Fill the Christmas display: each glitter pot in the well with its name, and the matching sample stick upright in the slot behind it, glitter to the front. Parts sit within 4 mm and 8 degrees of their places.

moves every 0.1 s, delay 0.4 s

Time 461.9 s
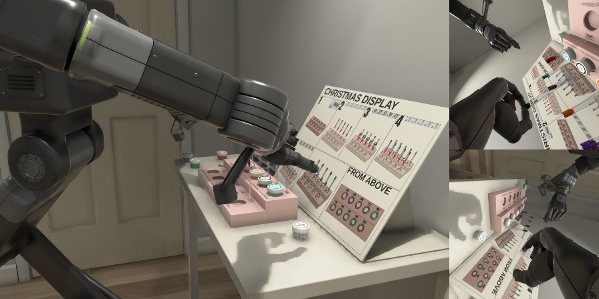C515 R529549403576550540453500588026t515519625i515575626m506543574r490540566l479539559e438490345 L515542464597511522477505597000t519464606i519444608m507456563r490457556l478458551e463556552

L500505501
hold
hold
hold
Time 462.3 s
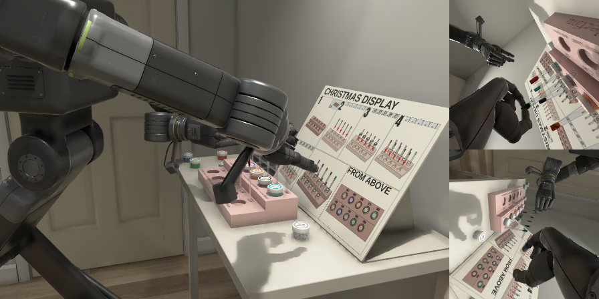C515 R528549403576550540453500588026t515519625i515575626m506543574r490540566l479539559e438490345 L510552462597499523477505597000t519464606i519444608m507456563r490457556l478458551e458559552

hold
hold
L500499503
hold
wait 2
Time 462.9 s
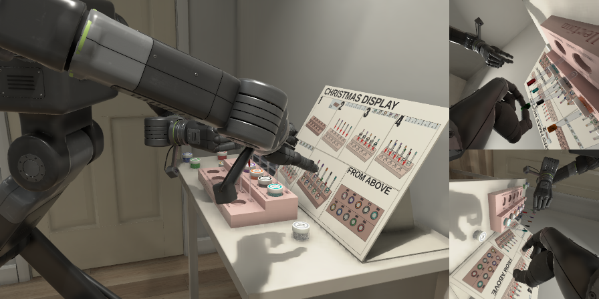C515 R528549403576550540453500588026t515519625i515575626m506543574r490540566l479539559e438490345 L510554462597498523477505597000t519464606i519444608m507456563r490457556l478458551e458559552

L500500502
L501501504
L503501505
L502502504
L501503503
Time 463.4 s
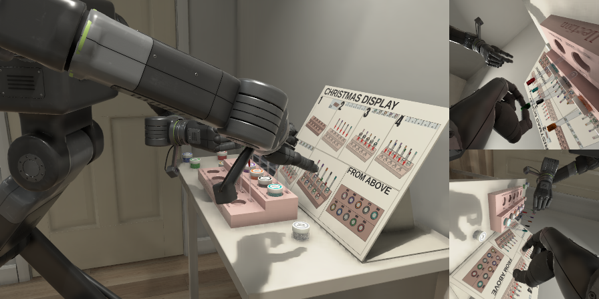C515 R528549403576550540453500588026t515519625i515575626m506543574r490540566l479539559e438490345 L510554463597498523477505597000t519464606i519444608m507456563r490457556l478458551e458559553

L500505501
L499505500501500500500
L498506500501500499500
L498505500502500499500
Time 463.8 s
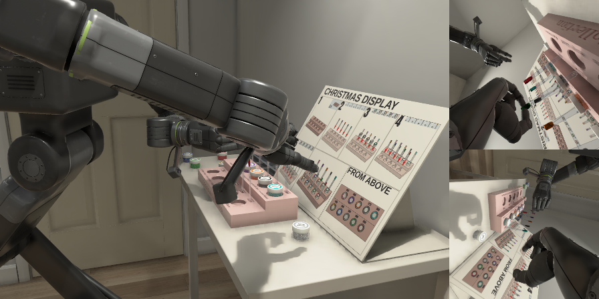C515 R529549403576550540453500588026t515519625i515575626m506543574r490540566l479539559e438490345 L511555464597498523477505597000t519464606i519444608m507456563r490457556l478458551e457558555

L498505500502500499500
L497504499502499499500
L497505499502499499500
L498505499502500499500
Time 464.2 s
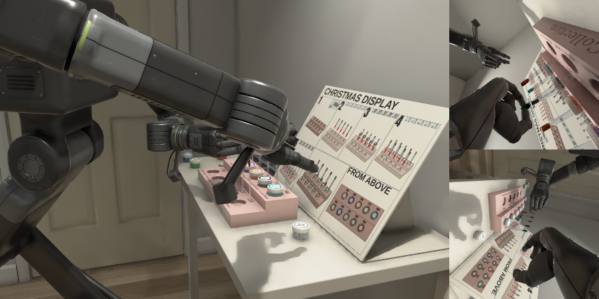C515 R528549403576550540453500588026t515519625i515575626m506543574r490540566l479539559e438490345 L510557464597497523477504597000t519464606i519444608m507456563r490457556l478458551e457559554

L499505500502500499500t500494497
L499504501501500499500
L499504501
L499504501
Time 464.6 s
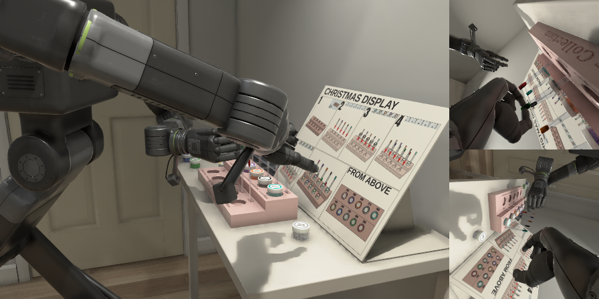C515 R528549403576550540453500588026t515519625i515575626m506543574r490540566l479539559e438490345 L510559463597495523477502597000t519464606i519444608m507456563r490457556l478458551e456560553

L500503501
L500502501
L500499501
hold
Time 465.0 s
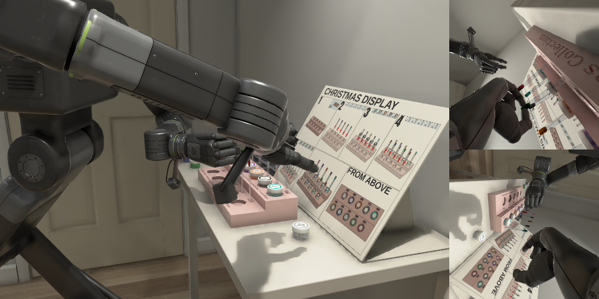C515 R528549403576550540453500588026t515519625i515575626m506543574r490540566l479539559e438490345 L509562463597494523477500597000t518464606i519444608m507456563r490457556l478458551e455560553

Lt500497499i500504499r500500501l500500501
Lm500500502r500500502l501501502
hold
Lm500500503r500501502l501501502
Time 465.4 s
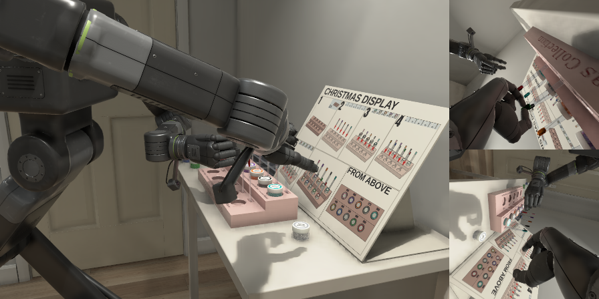C515 R528549403576550540453500588026t515519625i515575626m506543574r490540566l479539559e438490345 L509562463597494523477500597000t518464606i519444608m507456563r490457556l478458551e455560553

hold
L500499499i501503498
L501499498t500498499
L501499498t500499500i500501500
Lt500501500i500499500m500500499
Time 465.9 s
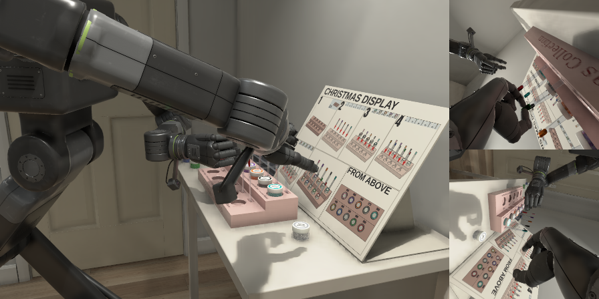C515 R528549403576550540453500588026t515519625i515575626m506543574r490540566l479539559e438490345 L509562463597494523477500597000t518464606i519445608m507456565r490458558l479459553e455560553

Lt500502500
Lt500502500i499498500
Lt500503500i499497500
Lt500506500i499492500m500500502r500500501l500500501
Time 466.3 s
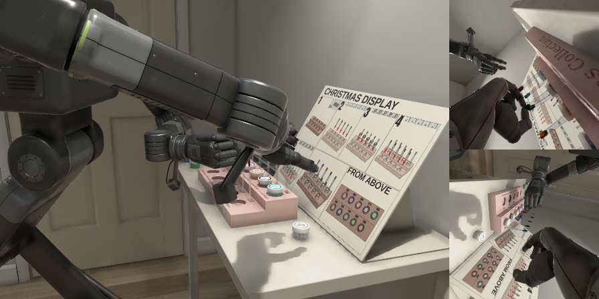C515 R528549403576550540453500588026t515519625i515575626m506543574r490540566l479539559e438490345 L510562462597494523477500597000t518464606i519445608m507456566r490458559l479459553e455561552

Lt500507500i499491499m500501505r500500503l500501502
Lt500504500m499500506r500500504l500501504
Lm499500506
L499499501l501501504
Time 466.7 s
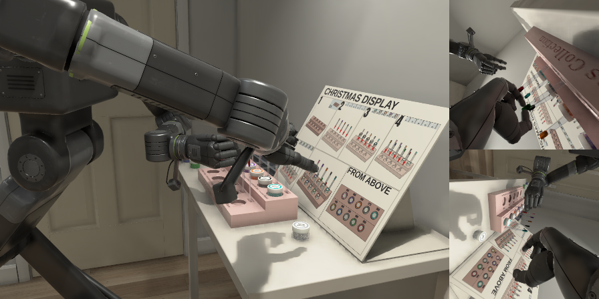C515 R529549403576550540453500588026t515519625i515575626m506543574r490540566l479539559e438490345 L510562462597494523477500597002t518466606i518443608m507456565r490458559l479459553e456561552

L495499500m500500502r500500502
L491498499t500498500i500503500m500500502r500501503
L486494498499500501500t500495500i501505500r500501503l500500501
L485489499498500503500
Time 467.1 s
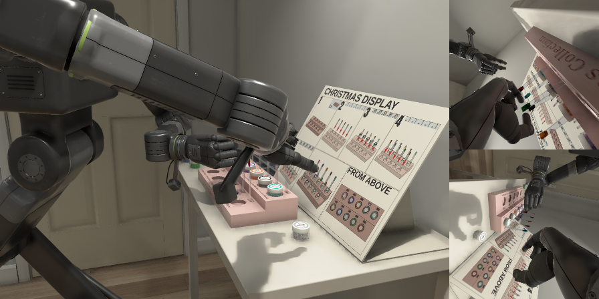C515 R528549403576550540453500588026t515519625i515575626m506543574r490540566l479539559e438490345 L510562462597494523477500597012t518472606i517434608m506456572r490459563l478460557e456561552

L492483504497499508500i501505500
L501478511496498512500i500504500
L511476519495498515500
L518478524495499517500t500499500e515485515
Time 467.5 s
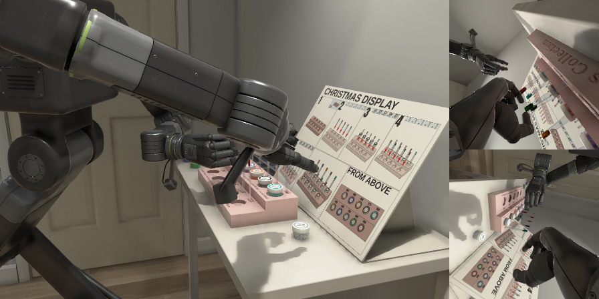C515 R529549403576550540453500588026t515519625i515575626m506543574r490540566l479539559e438490345 L506560461597495523477501597008t518469606i518436608m506456574r490459566l479461560e454562551

L523482528494499518500t500501499i500502499e518480520
L524487530494498518500t500500499i500503499m500500497r500500498l500499498
L525490532494498518500t500501500i500501500m500501500r500501500l501500500
L524494532494498518500t500498500i500501500m500500499r500500499l500500499
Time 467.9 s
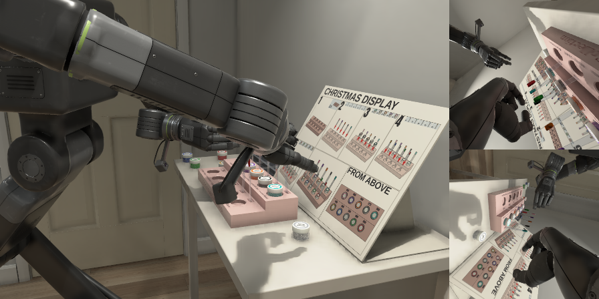C515 R528549403576550540453500588026t515519625i515575626m506543574r490540566l479539559e438490345 L507553466596514525475502597003t518467606i518440608m506456574r490460566l479461560e457559555

L523497533493498518500t500499501i500499501m500500502r500500501l500500501
L523499534493498519500t500499500i500501500
L522503534494499519500t500499500i500499500
L521506535494499519500t500499500
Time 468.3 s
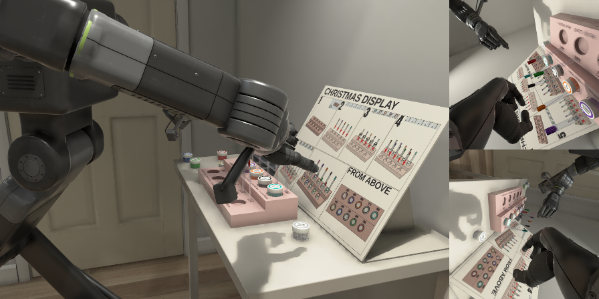C515 R529549403576550540453500588026t515519625i515575626m506543574r490540566l479539559e438490345 L517549479588540525472503596002t518467606i518442607m506457573r490460565l479461559e462550565

L519510535494498519500
L517512533493498519500t500498500i500503500
L516515532493498518500t500496500i501505500
L515518532494498518500
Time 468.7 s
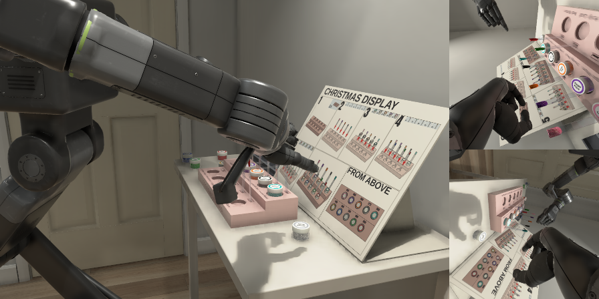C515 R529549403576550540453500588026t515519625i515575626m506543574r490540566l479539559e438490345 L526550492574564522469504595001t518465606i518442608m506457574r490460566l478461560e463539578

L514522531494499519500i501505500
L513523529493499519500t500498500i500504500
L512525527493498518500t500497500
L510527524494498518500
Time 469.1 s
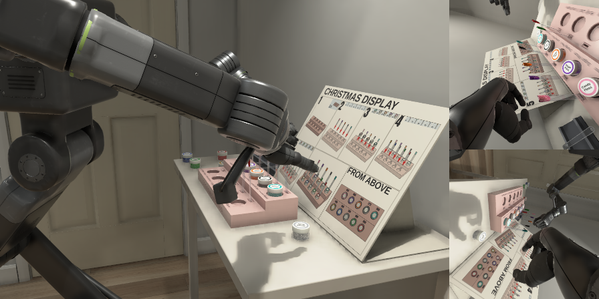C515 R529549403576550540453500588026t515519625i515575626m506543574r490540566l479539559e438490345 L533557506553583517465504593000t518463606i519444608m506457574r490460566l478461560e460531586

L508532521494498518500t500499500
L506533516494499518500t500498499i501504498m500500499r500500499l501500499
L504533511495499516500m500500497r500500497l501500498
L503529507496499512500l501500497
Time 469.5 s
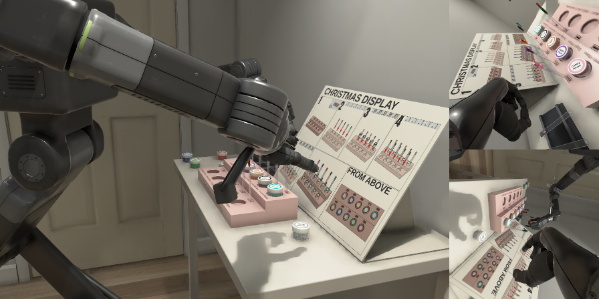C515 R529549403576550540453500588026t515519625i515575626m506543574r490540566l479539559e438490345 L537568517529595509462503592000t518460606i519448608m506457574r490460566l478461560e460529588

L501523504498499507500m500500497r500500497
L499514502499499504500m500500497r500499498l500500498
L499506500r500499498l500499498
L499501500m500500498
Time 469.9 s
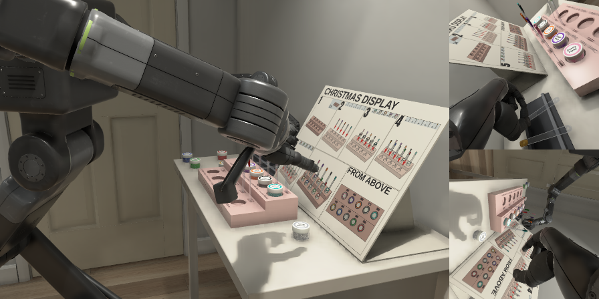C515 R529549403576550540453500588026t515519625i515575626m506543574r490540566l479539559e438490345 L539582523505600502460501591000t518460607i520449608m506456572r490460564l479461558e463532583

hold
hold
Li500502498
hold
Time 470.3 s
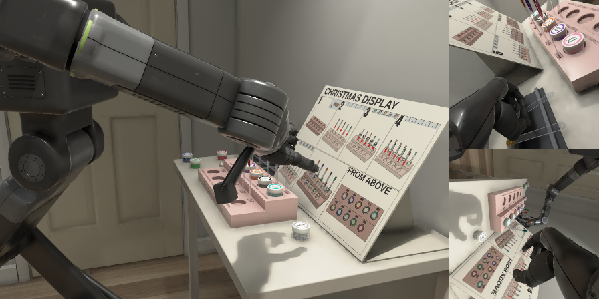C515 R529549403576550540453500588026t515519625i515575626m506543574r490540566l479539559e438490345 L539587523500600500459500591000t518460607i520449608m506456569r490459561l479460555e464534581

Lt500499498
hold
L499499499t500499499
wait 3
L500503500
